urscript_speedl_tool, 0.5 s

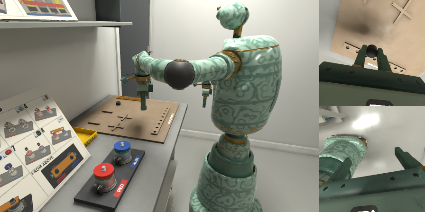R 357 564 1418, 0 100 0, 22 0 97, 110. L -65 373 877, 1 100 1, -4 -1 100, 27. Base. Camera 1331, 1 39 92, 100 -3 0

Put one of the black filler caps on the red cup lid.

speedl(in_tool([0.000, 0.000, 0.000, 0.00, 0.00, 0.00]), a=5) # right
rq_move(0) # right
speedl(in_tool([0.130, -0.192, -0.015, 0.00, 0.01, -0.37]), a=5) # left
rq_move(255) # left
set_base([0.000, 0.000, 0.000])
